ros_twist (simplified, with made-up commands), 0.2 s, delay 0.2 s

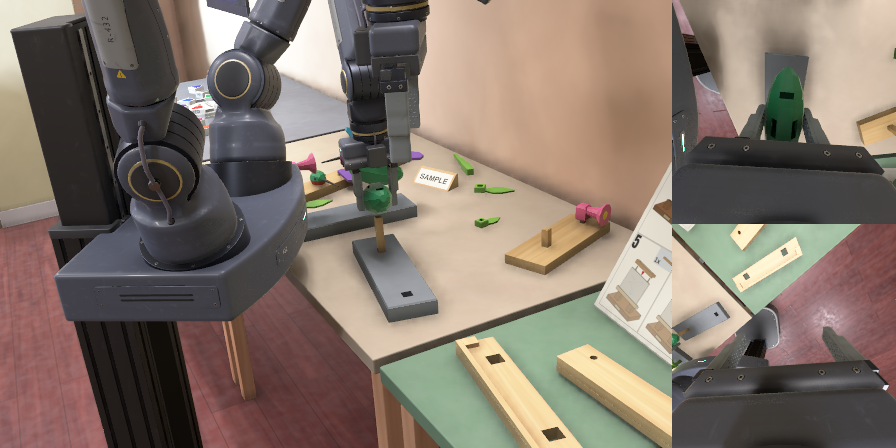R 406 -331 400, 0 0 -100, 0 -100 0, 110. L 292 153 131, 1 -1 -100, 94 35 0, 50. Base. Camera 490 -1111 633, -20 90 -39, 98 17 -10

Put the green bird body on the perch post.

right_twist: {linear: {x: 0.000, y: 0.000, z: 0.000}, angular: {x: 0.00, y: 0.00, z: 0.00}}
right_gripper: {position: 0.110}
left_twist: {linear: {x: 0.000, y: 0.000, z: -0.016}, angular: {x: 0.00, y: 0.00, z: 0.00}}
left_gripper: {position: 0.040}
cmd_vel: {linear: {x: 0.000, y: 0.000}, angular: {z: 0.00}}
